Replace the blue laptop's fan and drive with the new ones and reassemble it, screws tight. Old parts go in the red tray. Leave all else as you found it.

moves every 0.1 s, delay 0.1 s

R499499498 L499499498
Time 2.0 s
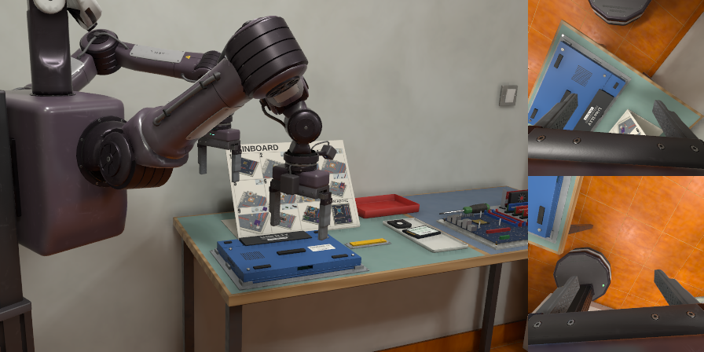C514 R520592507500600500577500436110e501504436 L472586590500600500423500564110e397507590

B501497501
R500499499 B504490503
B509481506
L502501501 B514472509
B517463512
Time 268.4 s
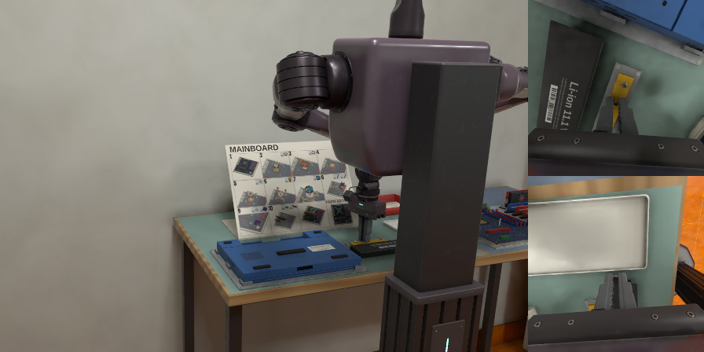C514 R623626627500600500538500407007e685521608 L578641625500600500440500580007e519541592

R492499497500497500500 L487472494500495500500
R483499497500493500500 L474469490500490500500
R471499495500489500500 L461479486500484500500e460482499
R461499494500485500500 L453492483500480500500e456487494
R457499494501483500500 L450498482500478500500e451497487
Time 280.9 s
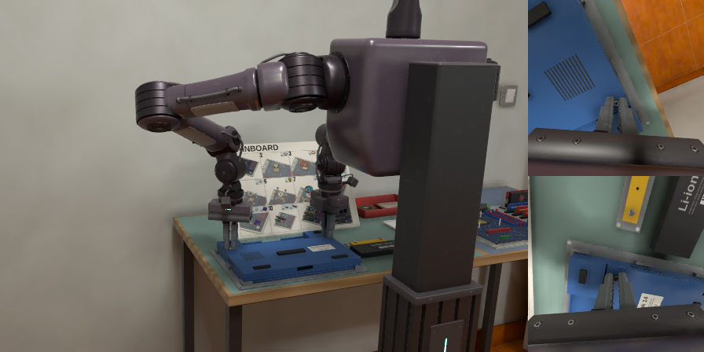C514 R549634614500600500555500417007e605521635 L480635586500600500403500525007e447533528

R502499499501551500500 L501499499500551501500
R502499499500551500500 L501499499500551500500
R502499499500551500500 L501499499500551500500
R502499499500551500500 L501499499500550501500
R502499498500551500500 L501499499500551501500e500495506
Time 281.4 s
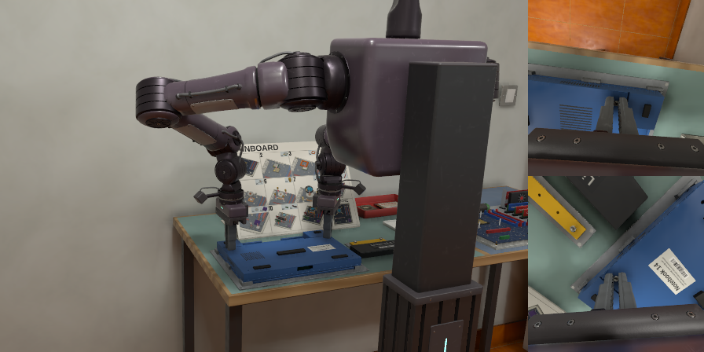C514 R549634614500600500461500408007e611530635 L480635586500600500467500594007e447531530

R502499498500550500500 L501499499500551500500
R502499498500550500500 L501499499500551500500
R502500498500551500500 L501499499500551500500
R501500498500551500500e500505499 L501499499500551500500e501495506
R501500498500551500500e498500500 L501499499500551500500
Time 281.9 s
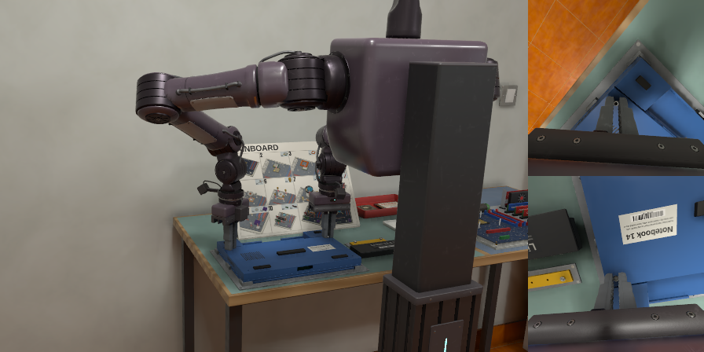C514 R549634614500600500402500481007e615539634 L480635586500600500560500580007e447529531

R501500498500551500500e498499500 L501499499500551500500
R501500498500551500500e499500500 L501499499500551500500
R501500498500550500500e498499500 L501499499500551500500
R500500498500550501500e499500500 L501499499500551500500
R500500498500551501500e500504499 L501499499500551500500
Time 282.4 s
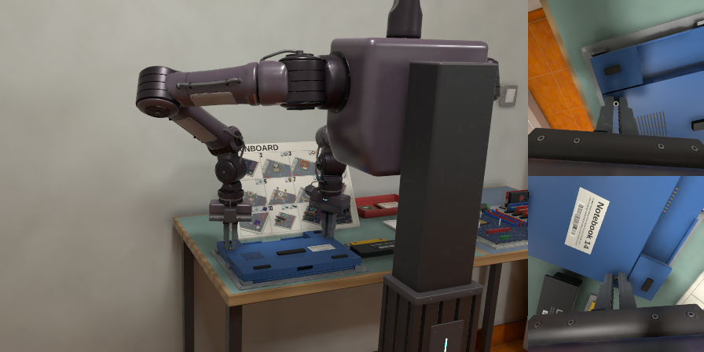C514 R549634614500600501429500571007e614538634 L480635586500600500600500494007e447526533

R500500498499551501500e500501500 L501499499500551500500
R500500498499551501500e500500500 L501499499500551500500
R500500499500551500500e499499500 L501499499500551500500
R500500499500551500500 L501499499500551500500
R500500499500551501500e500501500 L501499499500551500500
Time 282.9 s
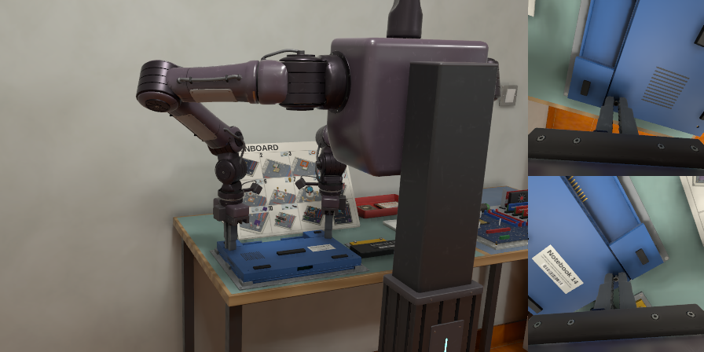C514 R549634614501600500519500598007e614538634 L480635586500600500551500414007e447523535

R500500499500551501500e500500500 L501500499500551500500
R500500499500547501510 L501500499500547500510
R500500500500529501507 L501500499500528500507
hold
hold
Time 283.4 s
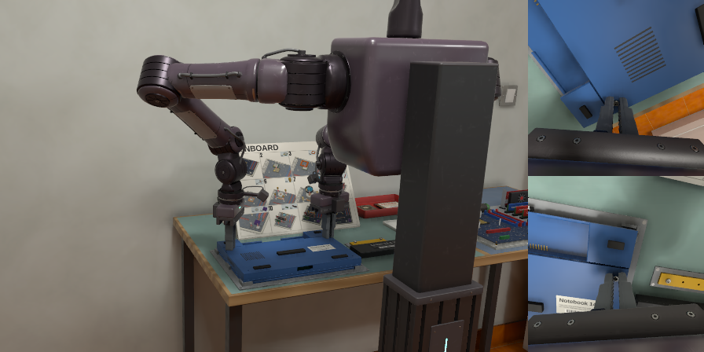C514 R549634614500600500581500559015e615541633 L480635586500600500479500402010e447520537

R501500499500496500500 L501499500500496500500
R501499499500478500500 L502498500500478500500
R502499499500459500500e494488503 L502499499500459500500
R502499499500451500500 L501499499500451500500e500504499
R501499499500449500500 L500499499500450501500
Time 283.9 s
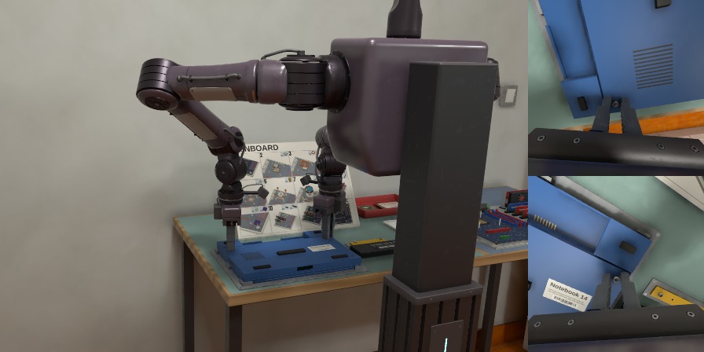C514 R549635614500600500541500591014e614537634 L481635586501600500531500405014e447522536

R501499500500449500500 L501499500500449501500
R501499500500449500500e492485502 L501499500500449500500
R501499499500449500500 L501499499500449500500
R501499499500450500500 L501499499501449500500
R501500499500450500500e491484501 L501499499501449500500e501504499
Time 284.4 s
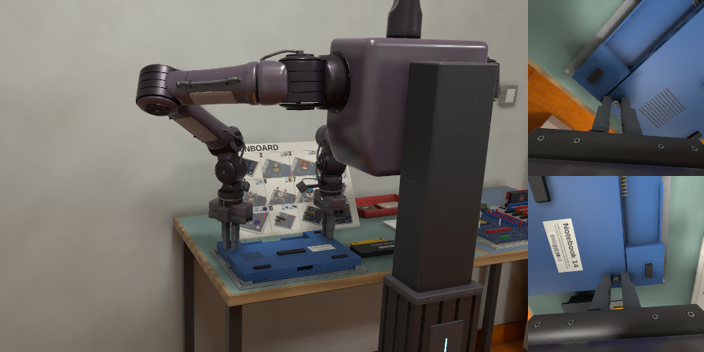C514 R549635614500600500455500589014e611531635 L480635586500600500593500463014e447525534

R501499500500449500500 L501499499500450500500
R501499500500449500500 L501499500500450500500
R501500499500450500500 L501500500500449500500
R501499500500450500500e488484498 L501499500500449500500
R501499499500449500500 L501499499500449500500
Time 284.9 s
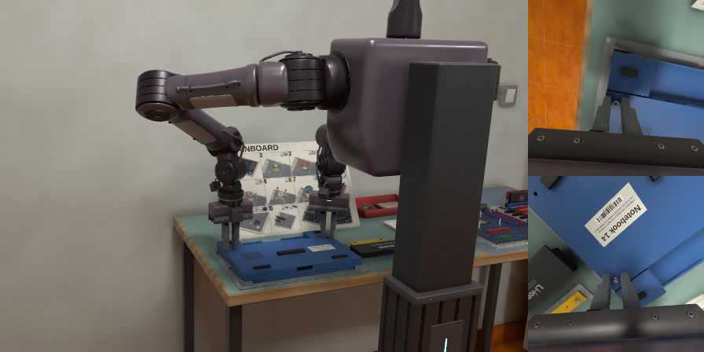C514 R549635614500600500401500513014e606523635 L480635586500600500582500557014e446527532

R502499499500449500500e494492499 L501499499500450500500
R502499500500450500500e498497499 L502499499500450500500e501503502
R501500500500450500500e499500501 L502499500500449500500
R501500499500449500500e501503501 L501499500500449500500
R501499499500449500500e500502501 L501500499499449500500
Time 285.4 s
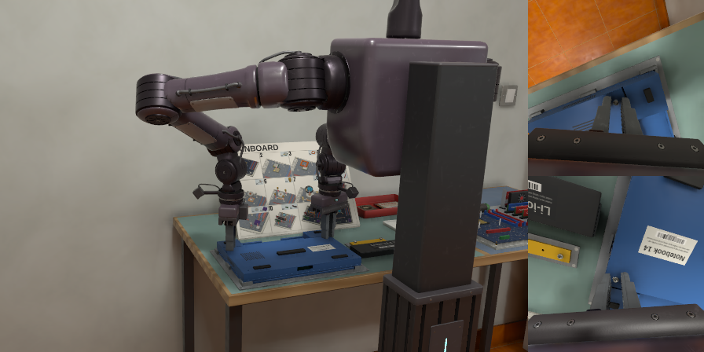C514 R549635614500600500434501425014e603518634 L481635586500600500499500600014e447529531

R501499499500449500500e500500501 L501499499500449500500
R501500500500449500500e500501501 L501499500500449500500
R501500500500449500500e499500500 L501499499500450500500
R501499500499449500500e500502500 L502499500500450500500
R501499499499449500500e500501501 L501499499500449500500
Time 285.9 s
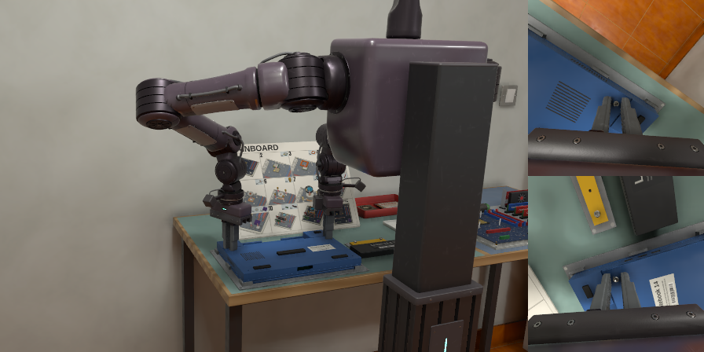C514 R549635614500600500526500403014e603518634 L480635586500600500417500555014e447532529

R502500499500450500500e499499500 L501500499500449500500
R501499499500450500500e499499501 L501499500500449500500
R501499499500449500500e497499499 L501499499500449500500
R501499500500452500486 L501499500500453500486
R501500499500470500500 L501499499500471500500
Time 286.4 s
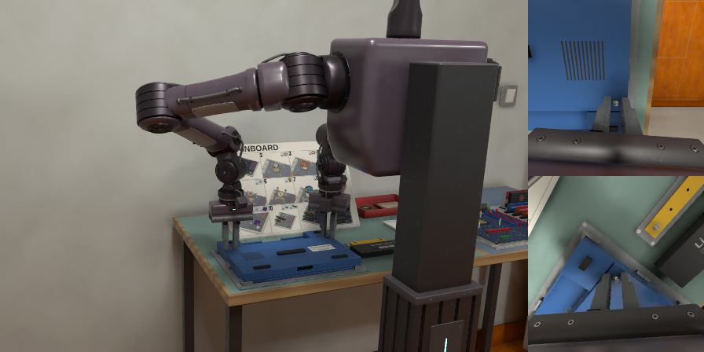C514 R549635614500600500594500466014e603517634 L480635586500600500407500462014e447533528

R501500499 L501499499500489500500
R502499500500498500500
R502499500
hold
hold
hold
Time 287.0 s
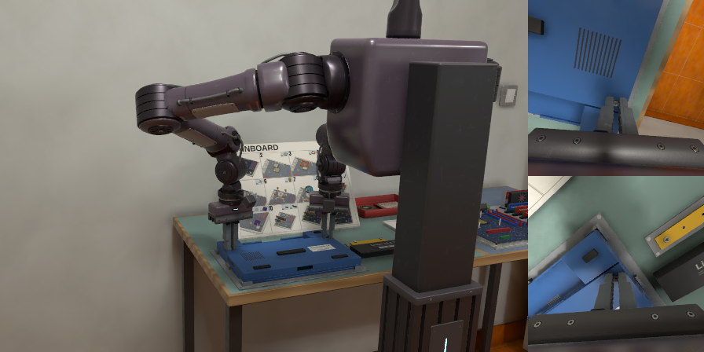C514 R549635614500600500599500484008e601515634 L480635586500600500416500446007e447534528

hold
R501499500500522500500 L501499499500522500500
R501499500500544500500 L501499499500543500500
R502499500500551500500 L501499499500550500500
R502499500501551500500 L502499499500551501500e500496506
R502499500501551500500 L502499499500551501500
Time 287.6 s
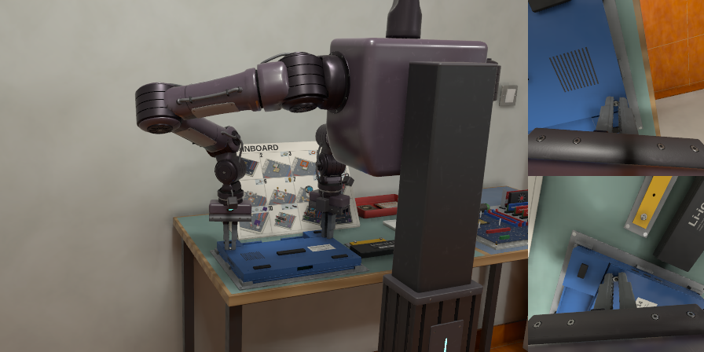C514 R549635614500600500570500429008e605521635 L480635586500600500400500505007e447534528

R502499500500551500500 L501499499500551500500
R502499499500551500500 L501499499500551500500
R502499499500550500500 L501499499500551500500e500494506
R502499499500550500500 L501499499500551500500
R502499499501551500500 L501499499500551501500
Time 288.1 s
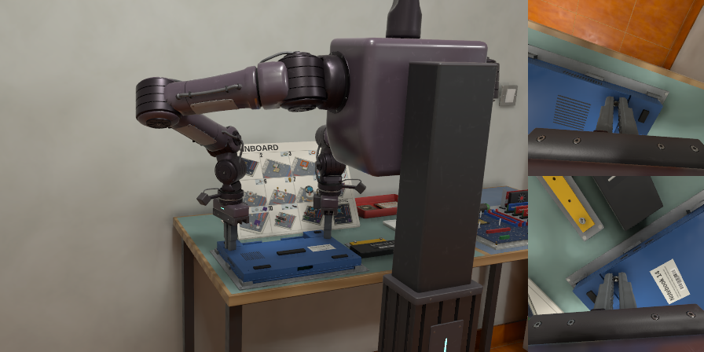C514 R549635614500600500480500402008e610530635 L480635586500600500449500586007e447531530

R502499498500551500500 L501499499500551501500
R502499498500551500500 L501499499500551500500
R501499498500551500500e504511498 L501499499500551500500e500495505
R501499498500551500500 L501499499500551500500
R501499498500551500500e500504499 L501499499500551500500
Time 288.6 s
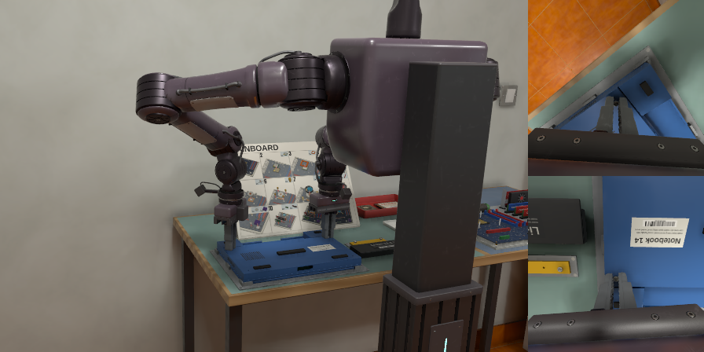C514 R549635614500600500407500462008e614538634 L480635586500600500543500590007e447529531

R501499498500550500500e499500500 L501499499501551500500
R501499498500550500500e498497501 L501499499501551500500
R501499498500551501500 L501499499500551500500
R500499498500551501500e500501500 L501499499500551500500e502495506
R500499498500551501500e498498500 L501499499500551501500
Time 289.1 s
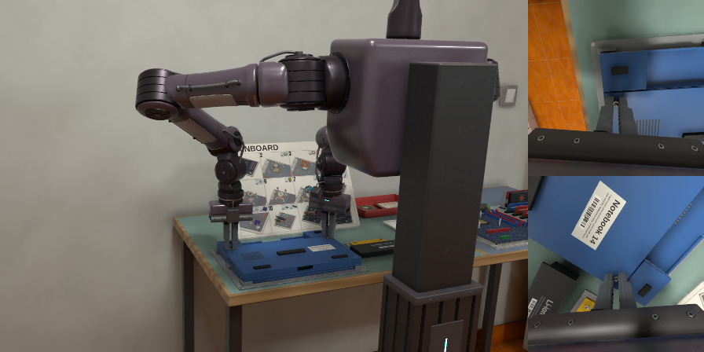C514 R549635614500600500417500556008e615539634 L480635586500600500599500514007e446527532

R500499498500551500500e498499500 L501499499500551501500
R500499498500551501500e499500500 L501499499500551500500
R500499498500551501500e499499500 L501499499500550500500
R500499498500551501500e499500500 L501499499500551500500
R500499499500551501500e501503499 L501499499500551500500
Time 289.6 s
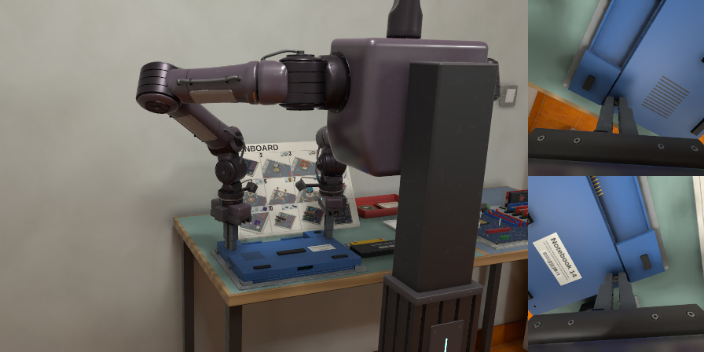C514 R549635614500600501500499600008e614538634 L481635586500600500567500426007e447524534

R500499499500551501500e500500500 L501499499500551500500
R500499499500551501500 L501499499500551501500
R500499499500547501510 L501499499500547501510
R500499499500528501506 L501499499500528500507
R500499500500509501500 L501499499500509500500
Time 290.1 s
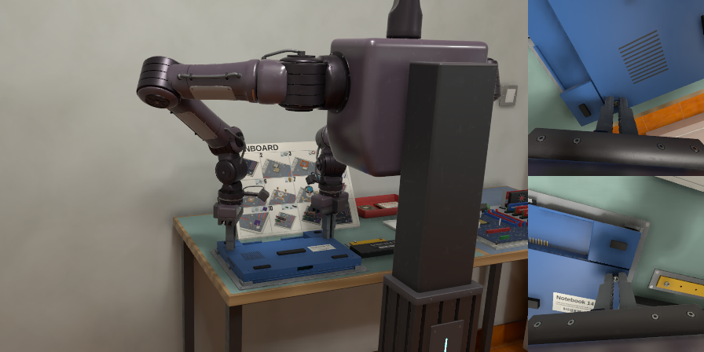C514 R549635614500600500579499561008e615541633 L481635586500600500482500402007e447521537

hold
R500499500500496500500 L501499499500496500500
R501499499500478500500e496492502 L501500500500478500500
R501500499500459500500 L501500500500459500500
R501499500500450500500 L501499499500450500500e500504499
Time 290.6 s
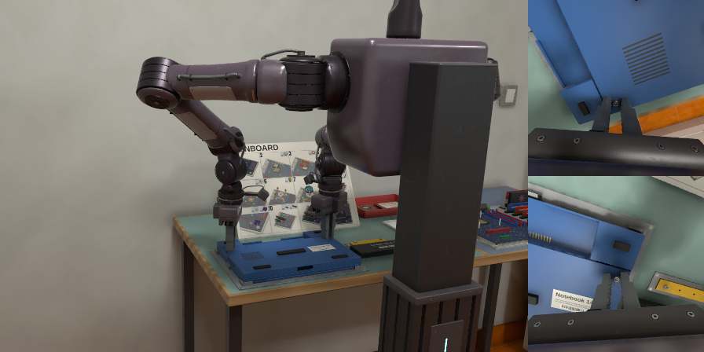C514 R549635614500600500558500582014e614539634 L481635586500600500512500401014e447522536

R502499499500449500500 L501499499500449500500
R502499499500449500500e493485503 L501499500500449500500
R501500499500449500500 L501499499500449500500
R501499500500450500500 L501499499500450500500
R502499500500450500500e492485501 L501499499500450500500e501504501
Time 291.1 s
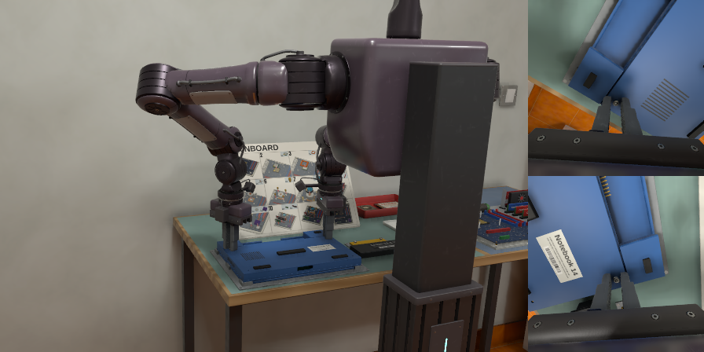C514 R549635614500600500473500596014e612533635 L480635586500600500584500446014e447524534

R501499499500449500500 L501499500500449501500
R501499499500449500500 L501499500500449500500
R501500500500450500500e491484500 L501499499500449500500
R501500499500449500500 L501499499500449500500
R501499499500449500500 L501499500500450500500
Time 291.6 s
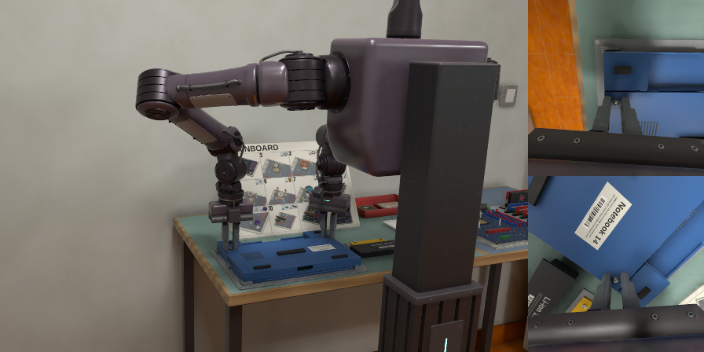C514 R549635614500600500405500532014e607524635 L481635586500600500592500540014e447527532

R501499499500450500500e489484498 L501499499500450500500e501503501
R501499500500450500500e493492498 L501499499500449500500
R501499500500449500500e497496500 L501499500500449500500
R502500500500449500500e499500501 L502500499500449500500
R501499499500449500500e500502501 L502499500500449500500
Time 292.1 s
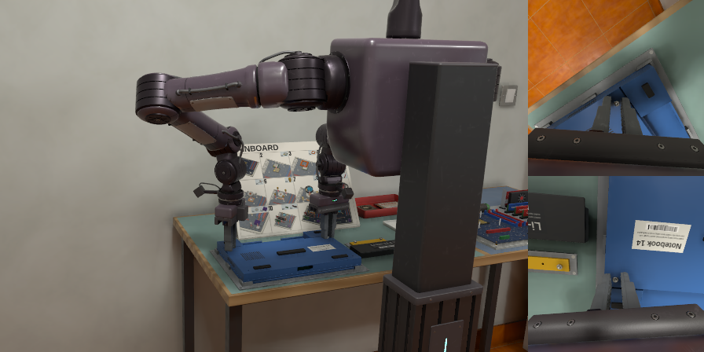C514 R549635614500600500421500439014e603518634 L480635586500600500519499598014e447529531

R501499499500450500500e499500500 L501499499500450500500
R501499500500450500500e499500501 L501499499500450500500
R501500499500449500500e498501500 L501499499499449500500
R501500499500449500500e499500501 L501499500499449500500
R501500500500449500500e500501501 L501499500500449500500
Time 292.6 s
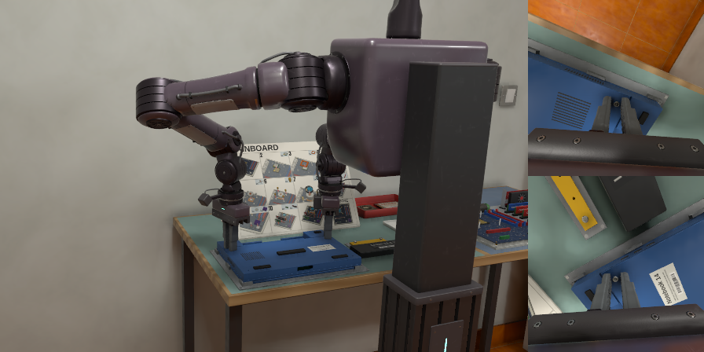C514 R549635614500600500506500400014e603518634 L480635586500600500429500570014e447531529

R502499500500449500500e499499500 L501499499500449500500
R502499499500449500500e500500501 L502499499500449500500
R501499499500449500500e499500500 L501499500500449500500
R501500499500449500500e499501500 L501500499500449500500
R501499500500453500487 L501499500500453500486
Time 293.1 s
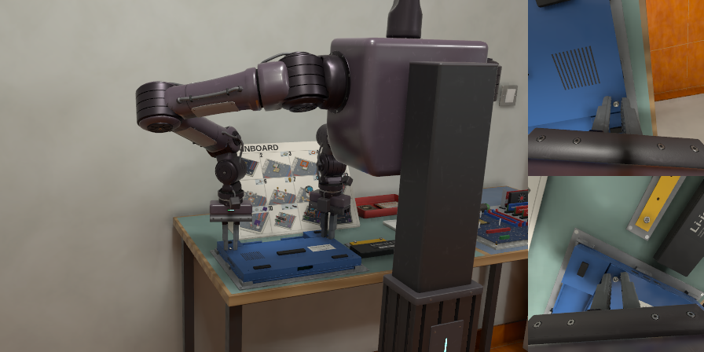C514 R549635614500600500591500458014e603518634 L480635586500600500404500470014e447533528

R501499500500471500500 L501500499500471500500
R501499499500489500500 L501499500500489500500
hold
L501499499
hold
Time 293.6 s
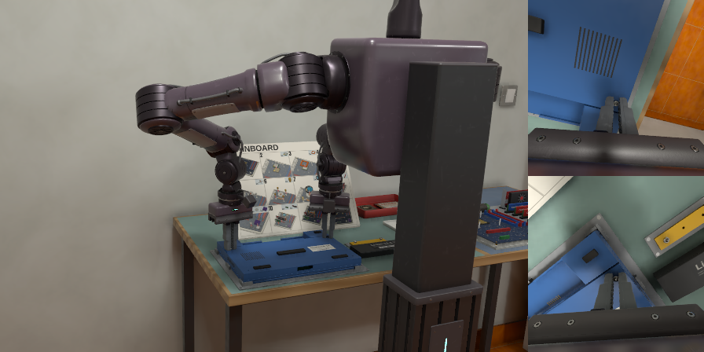C514 R549635614500600500599500484008e601516634 L480635586500600500416500446007e447534528

hold
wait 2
R501500500500522500500 L501499499500522501500
R501500500500544500500 L501499499500544501500
R501499500500551501500 L501499499500550500500
R501499500500551501500 L501499499500551500500e500496505
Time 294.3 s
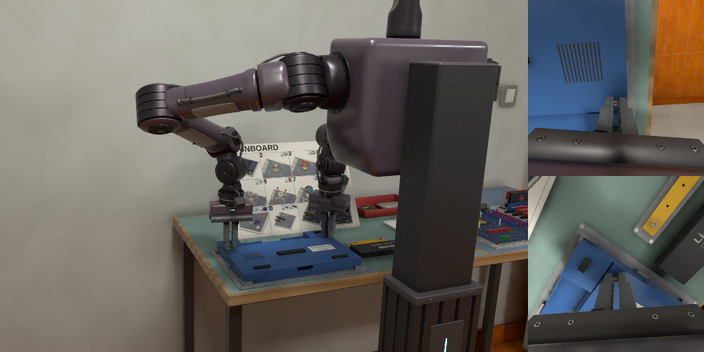C514 R549635614500600500583500444007e603519634 L480635586500600500401500486007e447534528

R501499499500551500500 L501499499500551500500
R501499499500551500500 L501499499500551501500
R501499499500551500500 L501499499500551501500
R502499499500551500500 L501499499500551500500e500495505
R502499499500551501500 L501499499500551500500
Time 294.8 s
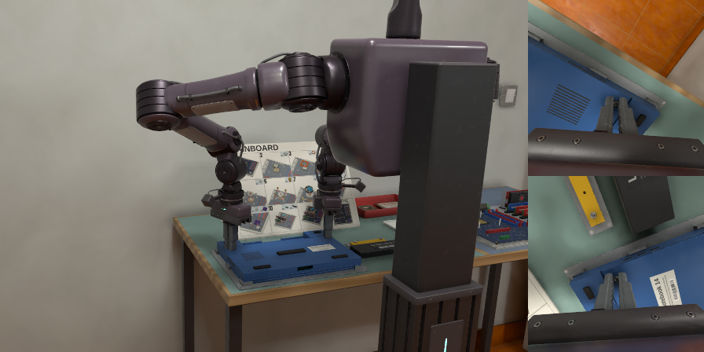C514 R549635614500600500499500400007e609529635 L480635586500600500433500575007e447532529

R502499499500550500500 L501499499500551500500
R501499499500550500500 L501499499500551500500
R501499498500551500500 L501499499500551500500e500495506
R501499498500551500500 L501499499501551500500
R501499498500551500500e502508498 L501499499501551500500
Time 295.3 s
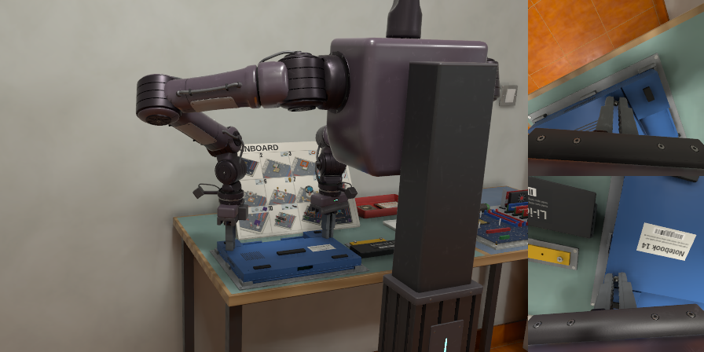C514 R549635614500600500417500445007e614537634 L480635586500600500525500597007e447530531

R501500498500551500500e499500500 L501499499500551501500
R501500498500551500500e498500500 L501499499500551501500
R501500498500551500500e498499500 L501499499500551500500
R501500498500551500500 L501499499500551500500
R500500498500550500500e499500500 L501499499500551500500
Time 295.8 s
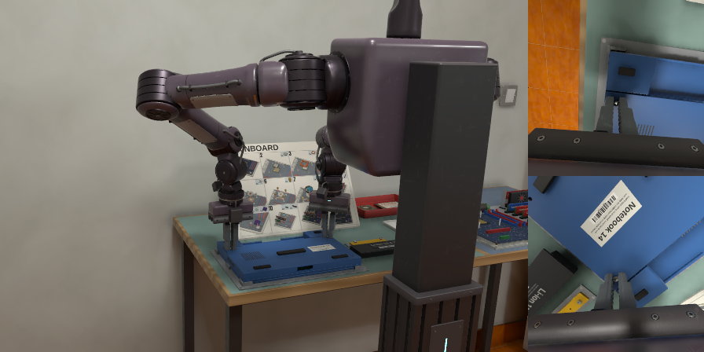C514 R549635614500600501408500539007e614539634 L480635586500600500594500533007e447527532

R500500498500551501500e499500500 L501499499500551500500
R500500498500551501500e499497501 L501499499500551500500
R500500498500551501500 L501499499500551500500
R500500498500551501500e500502500 L501499499500551500500e502493506
R500500499500551501500e499499500 L501499499500550500500
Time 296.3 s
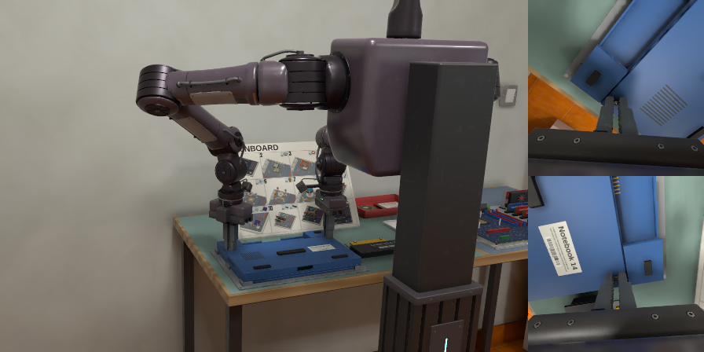C514 R549635614500600501481499598007e615539634 L480635586500600500580500440007e447525534

R500500499499551501500e499499500 L501499499500551500500
R500500499500551501500e500500500 L501499499500551500500
R500500499500551501500 L501499499500551500500
R500500499500547501510 L501499499500547500510
R500500499500529501507 L501499499500529500507
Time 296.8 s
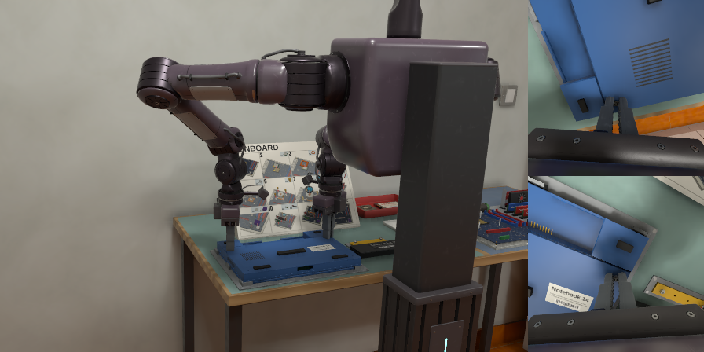C514 R549635614500600500570500571007e615540634 L481635586500600500495500400007e447521536

hold
hold
R501500499500496500500 L501500500500496500500
R501499500500478500500e496492502 L501499500500478501500
R501499500500458500500 L501499499500458501500
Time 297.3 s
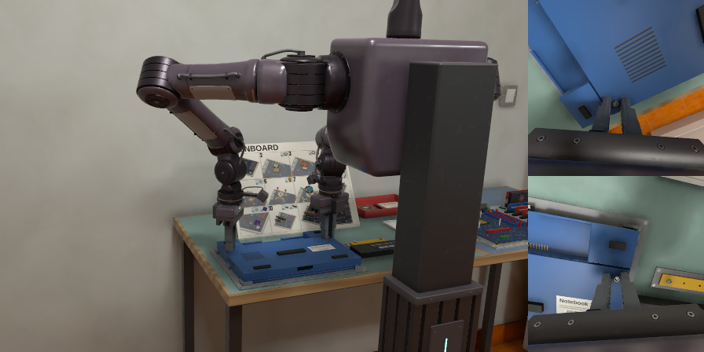C514 R549635614500600500577500564014e616542633 L480635586500600500486500401014e447521537

R502499500500450500500 L501499499500450500500
R502499499500450500500e494486503 L501499499501450500500e499505498
R501499499500449500500 L501499500501450500500
R501500499500449500500 L501499500500449500500
R501500500500450500500e492485502 L501499499500449500500
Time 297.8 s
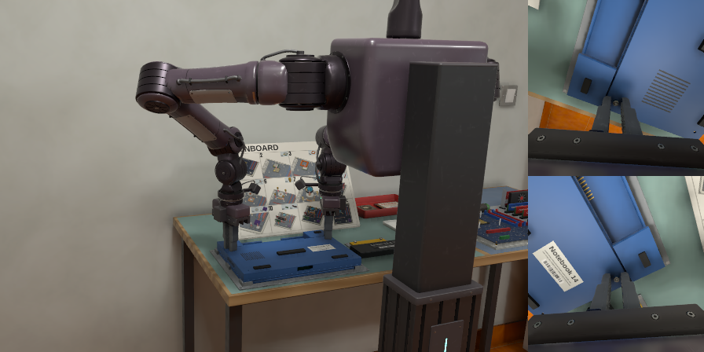C514 R549635614500600500493500600014e613535635 L480635586500600500572500430014e447524534

R501499500500450500500 L501499499500449500500
R501499499500449500500 L501499500500449500500e500503500
R501499499500449500500 L501499499500449500500
R501499500500449500500 L502499500500450500500
R501499500500450500500e488483499 L502500499500450500500
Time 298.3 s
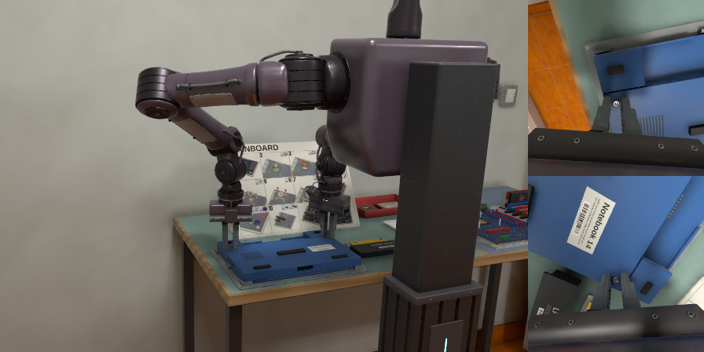C514 R549635614500600500413500550014e608527635 L480635586500600500598500521014e446526533

R501499499500450500500 L501499500500449500500
R501499499500449500500 L501499499500449500500
R501500500500449500500e493491499 L501499499500449500500e501502501
R502500500500449500500e496495499 L501499500500449500500
R502500500500449500500e500500500 L501499500500449500500e501503501
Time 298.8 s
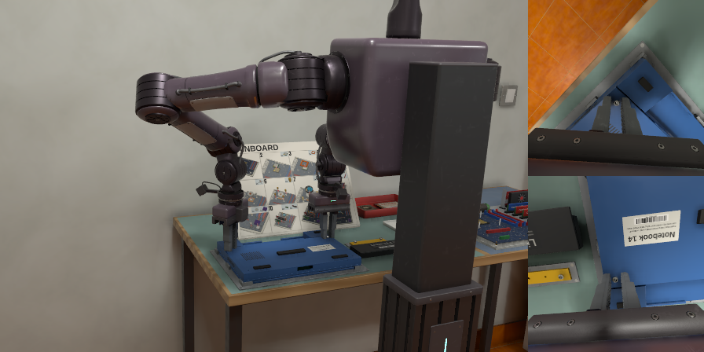C514 R549635614500600500410500456014e603519634 L480635586500600500537500593014e447529531

R501499499500450500500e499500500 L501500499500450500500
R501499499500450500500e498499500 L501499500500450500500
R501500499500449500500e499501500 L501499499499449500500
R501499499500449500500e500500501 L501499499500449500500
R501499500500449500500e500501501 L501499500500449500500
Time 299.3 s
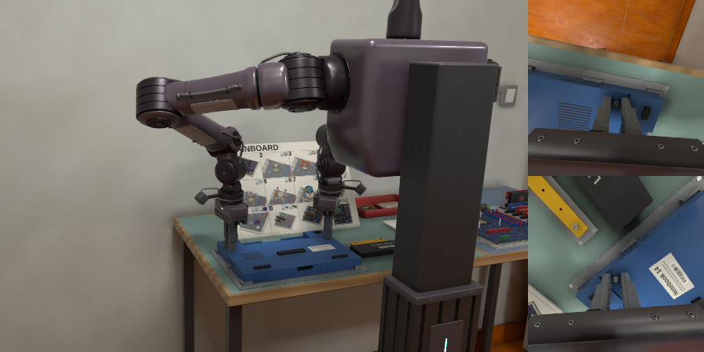C514 R549635614500600500486500401014e603518634 L480635586500600500444500583014e447531530

R501499500500449500500e499500500 L501499500500449500500
R501500499500450500500e499500501 L502499499500450500500
R501500499500449500500e500500501 L502499499500449500500
R502500499500449500500e499499500 L501499499500449500500
R502499500500449500500e500501500 L501500499500449500500
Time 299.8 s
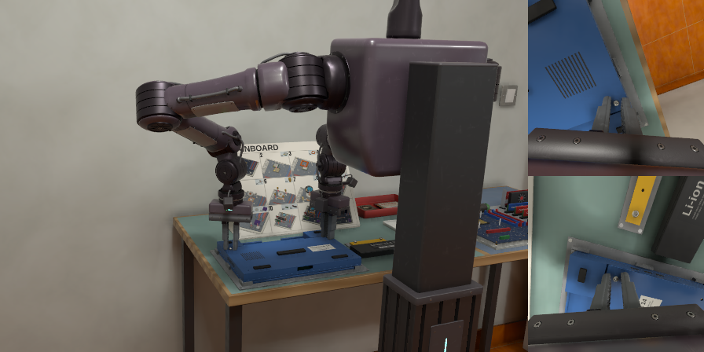C514 R549635614500600500575500433014e603518634 L481635586500600500400500500014e447533529

R501499500500453500486 L501499500500453500486
R501499499500471500500 L501499499500470500500
R501499499500489500500 L501499500500489500500
hold
L501499499
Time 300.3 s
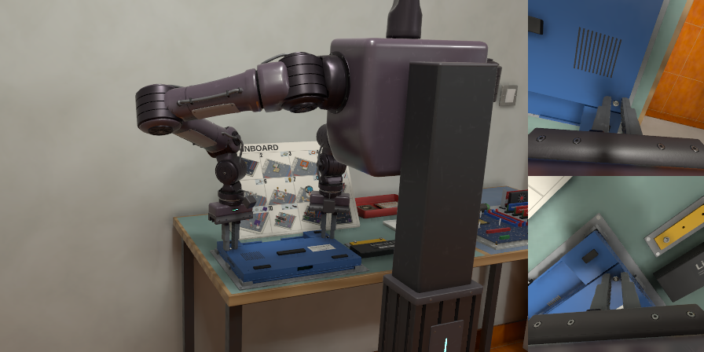C514 R549635614500600500599500484014e602516634 L480635586500600500416500446011e447534528

hold
hold
hold
hold
R501499500500522500500 L501499499500521500500
R501499500500543500500 L501499499500543500500
